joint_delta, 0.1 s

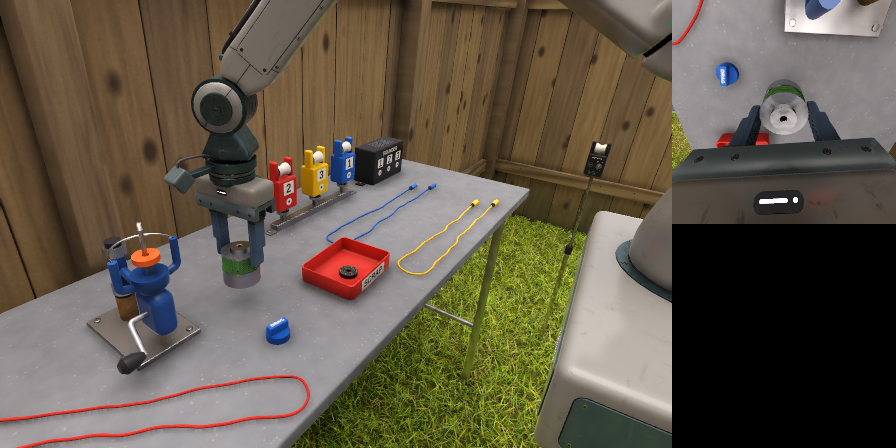R joints 1 52 18 92 -23 40 -65, 610 111 850, 0 -1 -100, 100 7 0, 57. Torso joints 565. Camera 185 500 1181, 48 -75 -45, -83 -55 2

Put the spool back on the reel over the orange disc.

R515448523502520550486490
